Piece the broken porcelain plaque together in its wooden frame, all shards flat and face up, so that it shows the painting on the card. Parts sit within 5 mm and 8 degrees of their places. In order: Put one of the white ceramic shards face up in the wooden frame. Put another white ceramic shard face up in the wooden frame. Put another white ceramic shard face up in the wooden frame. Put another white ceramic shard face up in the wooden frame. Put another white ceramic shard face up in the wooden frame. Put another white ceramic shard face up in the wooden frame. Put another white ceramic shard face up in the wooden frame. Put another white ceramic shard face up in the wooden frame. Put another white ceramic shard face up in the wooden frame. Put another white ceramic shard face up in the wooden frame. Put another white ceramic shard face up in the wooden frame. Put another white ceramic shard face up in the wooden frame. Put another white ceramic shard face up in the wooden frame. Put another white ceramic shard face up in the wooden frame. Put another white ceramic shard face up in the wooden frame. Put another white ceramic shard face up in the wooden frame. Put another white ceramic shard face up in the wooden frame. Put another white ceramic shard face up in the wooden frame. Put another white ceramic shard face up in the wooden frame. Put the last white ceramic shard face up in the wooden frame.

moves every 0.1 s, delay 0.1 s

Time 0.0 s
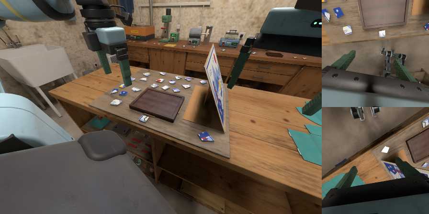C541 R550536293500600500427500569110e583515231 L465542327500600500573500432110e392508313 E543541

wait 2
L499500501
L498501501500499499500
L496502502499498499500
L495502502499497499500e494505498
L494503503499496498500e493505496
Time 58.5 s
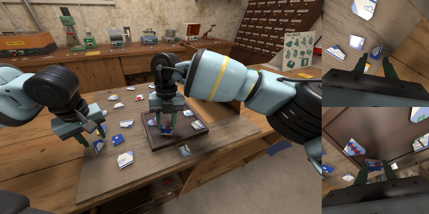C541 R501586312504597475599500514042e564537283 L441588300499600500424499435044e370543276 E510541

R485503507501489500500
hold
hold
hold
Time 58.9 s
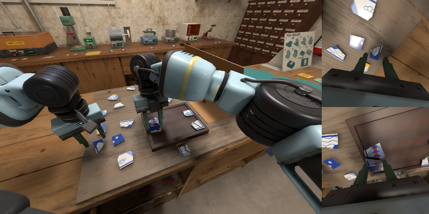C541 R493587315508597477594500534042e551538283 L441588300500600500424499435044e370543276 E510541

hold
hold
R501502500
R502504499
R502506499
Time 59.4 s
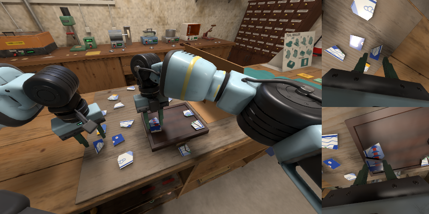C541 R493588316508597477594500534042e552538283 L441588300500600500424500435044e370543276 E510541

R501507500
hold
R499502500
R498500501
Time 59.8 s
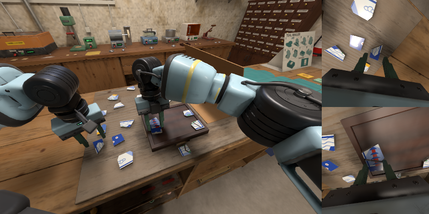C541 R494590315508597477594500534042e552539283 L441588300500600500424500435044e370543276 E510541

R498500501
R499500501500499500500
hold
hold
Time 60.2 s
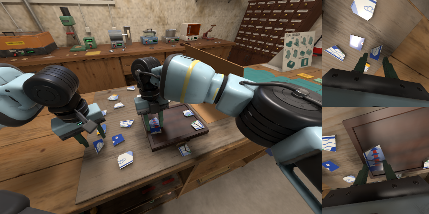C541 R493590316508597477594500534042e552539283 L441588300500600500424500435044e370543276 E510541

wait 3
R501500500500500500510
R501500500500500500506
R500500500
hold
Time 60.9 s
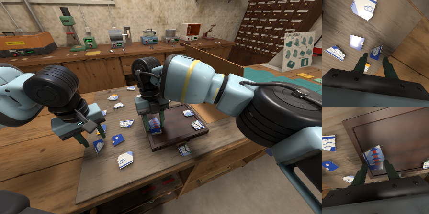C541 R493590316508597477594500534048e552539283 L441588300500600500424500435044e370543276 E510541

R499498500
R500495500
R500495500500500500478
R500497500
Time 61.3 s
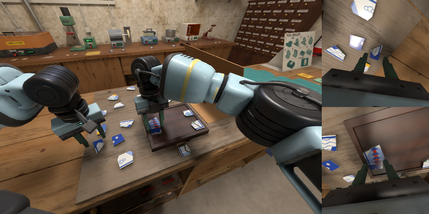C541 R493589316508597477594500534041e552538283 L441588300500600500424500435044e370543276 E510541

hold
hold
R500502500
R500507500
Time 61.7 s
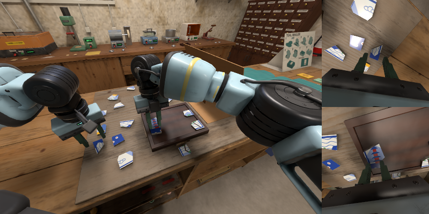C541 R493588316508597477594500534026e551538283 L441588300500600500424500435044e370543276 E510541

R500508500
hold
hold
hold
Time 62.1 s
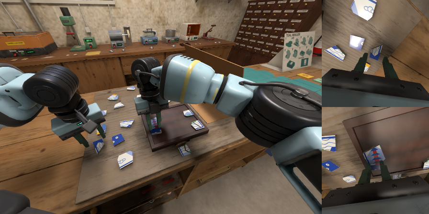C541 R493590316508597477594500534026e552539284 L441588300500600500424500435044e370543276 E510541

R500501500
R500495500
R502489499
R510488496
R522491491502500501500
R535495486503500501500
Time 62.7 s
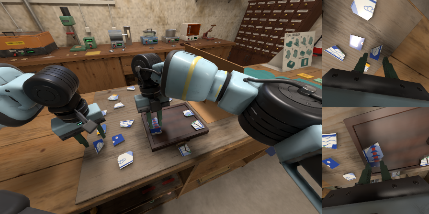C541 R496586315508597478594500534026e558537283 L441588300500600500424500435044e370543276 E510541

R545497481504500502500e560493494 L501501500
R549496479504500502500 L501509500
R550495479504500501500 L501517499500499500500
R549495479504500501500 L500519499
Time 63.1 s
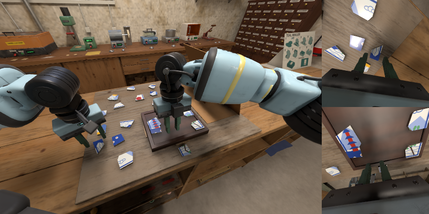C541 R515585307506599484594500534026e584535279 L441591300500600500424499435044e370545276 E510541

R549494479504500502500 L500515500
R550493479504500502500 L500508500e499498499
R550494479504500501500 L500502500501500500460e499498499
R549494478504500501500 L500499500501500500460e499498499
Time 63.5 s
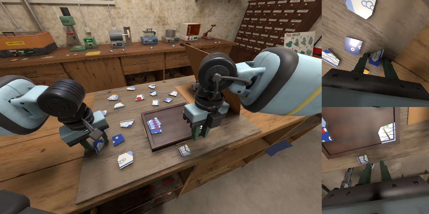C541 R533582299503599490594500534026e601535271 L442596300500600500424499435044e370546276 E510541

R549494478503500501500 L500500500500500500466
R549494479503500501500
R548496480503500501500
R539495484503500501500
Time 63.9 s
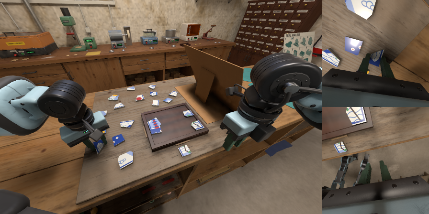C541 R554580290501600496594500534026e621536255 L442596300500600500424500434030e370546276 E510541

R527496488502500501500
R514498494501500500500
hold
hold
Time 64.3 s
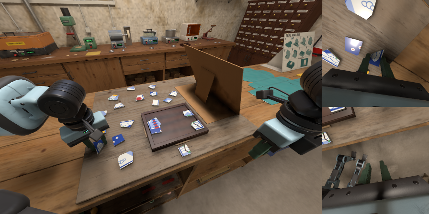C541 R567579284500600500594500534026e630537242 L442596300500600500424500434030e369546276 E510541

hold
R500500500 L500488500
L502477501501499501500
L512475502501493501500
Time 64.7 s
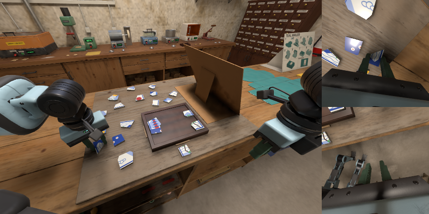C541 R567578284500600500594500534026e630537242 L442595300500600500424500435030e370545276 E510541

L526480503500486500500
L542489505500478500500
L555496507500471499500e546490539
L560500507500468499500e554491538
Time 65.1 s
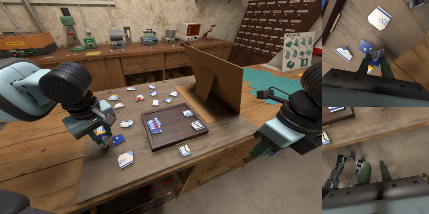C541 R567578284500600500594500534026e630537242 L455586302498600501443500418030e385540290 E510541

L561500507500467499500e556491533
Re501497498 L560500507501467499500
L560500507501468498500
L560501507501468498500
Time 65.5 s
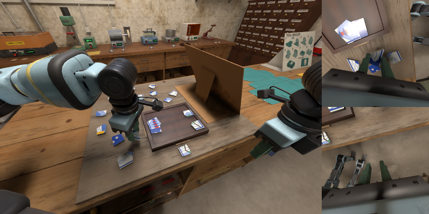C541 R567578284500600500594500534026e630536242 L481585305498600500488500401030e409536302 E510541

L558501507500468499500
L548503506500474499500
L534505504501481499500e531497503
L517504502501490499500
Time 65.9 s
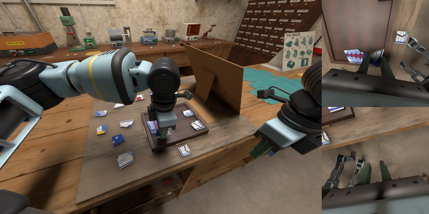C541 R567578284500600500594500534026e630536242 L502586307499600499527500404030e426536305 E510541

L505501501
hold
L500500500500500499500
L500500500
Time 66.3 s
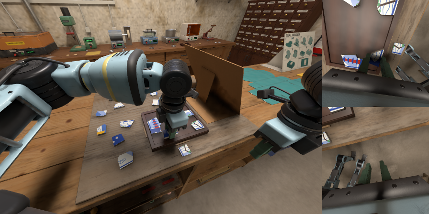C541 R567578284500600500594500534026e630536242 L506587308499600500535500406030e431535305 E510541

hold
L500501500500501500500
L500503500
L500507500500501500500
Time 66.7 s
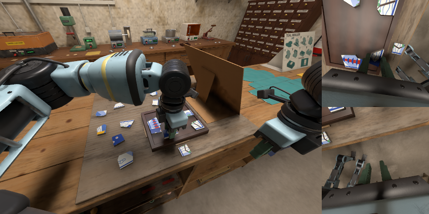C541 R567578284500600500594500534026e630536242 L506587308500600500535500406030e430536305 E510541

L500510500
L500508499
hold
hold
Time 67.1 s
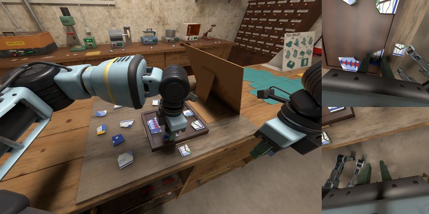C541 R567578284500600500594500534026e630536241 L506590308500600500534500406030e430537306 E510541

L500500499
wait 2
L500500500499501500510
L500500500499500500506
L500500500500500500500
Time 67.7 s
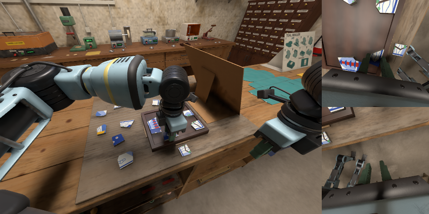C541 R567578284500600500594500534026e630536242 L506591308500600500534500406033e430538306 E510541

hold
L500496500
L500488500
L493485500500498500517
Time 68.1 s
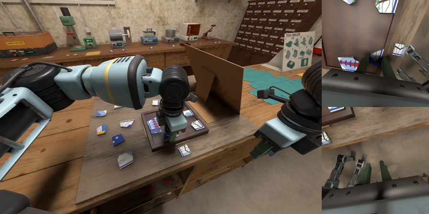C541 R567578284500600500594500534026e630536242 L506589308500600500534500406036e430537305 E510541

L481488499500496500500
L466494498500494500500
L451498498500491500500e452497492
L442500497500490500500
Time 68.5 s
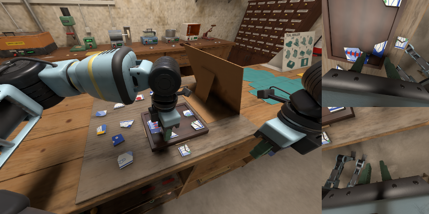C541 R567578284500600500594500534026e630536242 L499585307500600500539500408053e422535305 E510541

L439500497500489500500
L439500497499489500500
L439500497499489501500e445503471
L447503497499491501500
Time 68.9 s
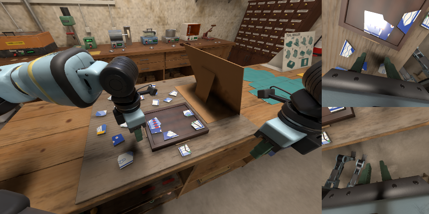C541 R567578284500600500594500534026e630536241 L473585306501600500553500415053e397536297 E510541

L459508497500493501500
L474510498500495501500
L489506500
hold
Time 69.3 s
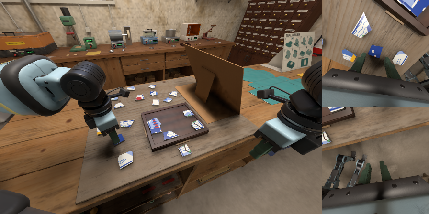C541 R567578284500600500594500534026e630536242 L455588305500600500562500422053e381539286 E510541

hold
hold
L500508500
L500516500
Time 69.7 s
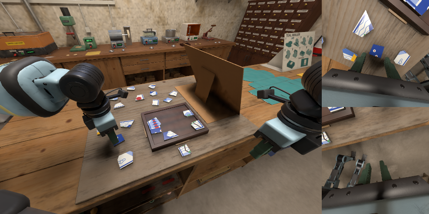C541 R567578284500600500594500534026e630536242 L455588305500600500562500422053e381539287 E510541

L500518500
L500515500
hold
L500502500
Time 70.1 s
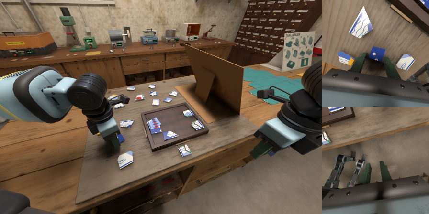C541 R567578284500600500594500534026e630536242 L455596305499600500562500422053e381543287 E510541

L500500500500500499500
L500500500500500499460
L500500500500500500460
L500500500500500500460
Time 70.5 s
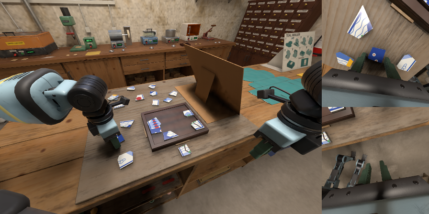C541 R567578284500600500594500534026e630536242 L455596305500600500562500422042e380543287 E510541

L500500500500500500490
L500500500500500500490
L500500500500500500490
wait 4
L500488500
L501477500500501500500e501487500
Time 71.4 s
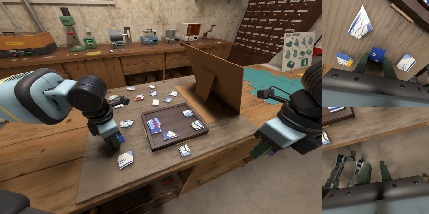C541 R567578284500600500594500534026e630536242 L455595305500600500562500422040e380542286 E510541

L507475501500509500500
L513480501500518501500
L522489502500529501500
L529496503500537500500
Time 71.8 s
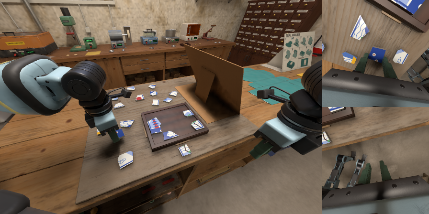C541 R567578284500600500594500534026e630536242 L459585305500600500547500412040e386538290 E510541

L531500502499541500500e528499518
L532500502500542501500e529497517
L532500502500542501500
L532500502500542500500
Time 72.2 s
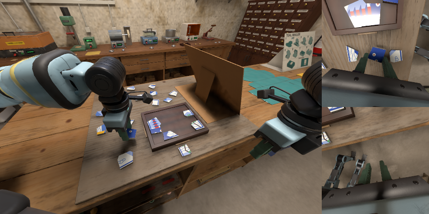C541 R567578284500600500594500534026e630536242 L470585306500600500495500400040e395537296 E510541

L531501502500542500500
L531500502500542500500
L531500502500542500500e531500510
L530501502500540500500e529500508
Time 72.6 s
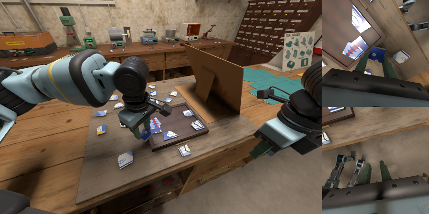C541 R567578284500600500594500534026e630536242 L484585307500600500437499422040e409539302 E510541

L525502502500533500500e525502506
R500500500 L518503502501524500500e518502504
L509505501500513500500e510502502
hold
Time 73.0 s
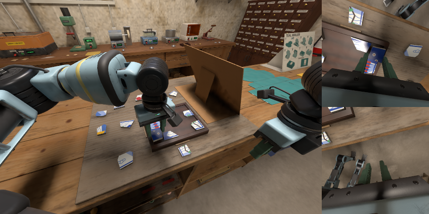C541 R567578284500600500594500534026e630536242 L494586308499600500408499461040e419539304 E510541

hold
hold
L500501499
L501503499
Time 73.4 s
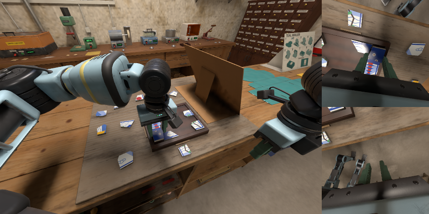C541 R567578284500600500594500534026e630536241 L495587308500600500406499465040e420539305 E510541

L500507499
L500508499
L500506500
hold
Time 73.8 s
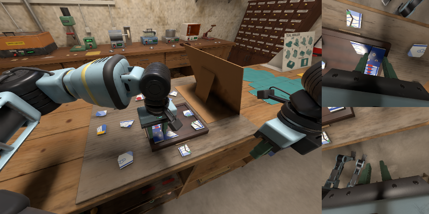C541 R567578284500600500594500534026e630536241 L495589308500600500407500465040e420541305 E510541

hold
hold
hold
L500500500501500500510
L500500500501500500506
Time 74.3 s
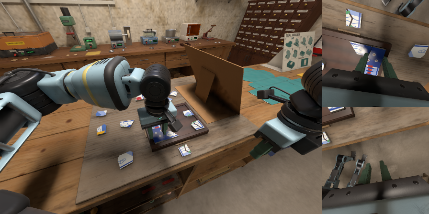C541 R567578284500600500594500534026e630536241 L495590308500600500407500465042e420541305 E510541

L500500500500500500500
hold
L500497500
L500491500501500500500
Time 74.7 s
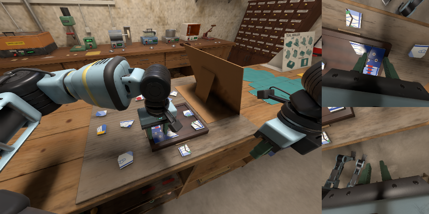C541 R567578284500600500594500534026e630536241 L495590308500600500407500465046e420541305 E510541

L495488503501502500523
L487490507500506500500
L476494513500511500500
L466497518500516500500
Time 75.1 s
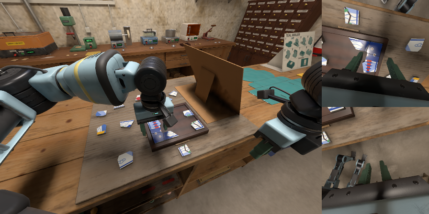C541 R567578284500600500594500534026e630536242 L492585310500600501404500470069e417539304 E510541

L460499521499519501500
L458500522499520501500e466501488
L458501522500520500500
L458500521500520500500
